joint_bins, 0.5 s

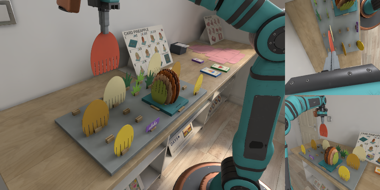R joints -40 5 72 0 103 -68, 537 402 371, 0 0 -100, -95 -32 0, 1. Camera -91 628 520, 71 -46 -53, -51 -86 6

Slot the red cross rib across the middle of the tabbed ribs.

155 103 148 128 133 101 1
